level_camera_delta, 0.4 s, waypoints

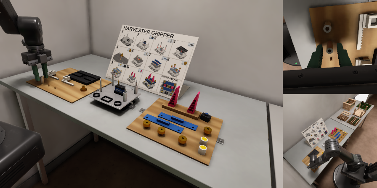R -443 363 781, 0 100 0, 51 0 86, 30. Base. Camera 399, 3 47 88, 100 -7 0

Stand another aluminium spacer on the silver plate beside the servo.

R500506500500500500470 B500500500
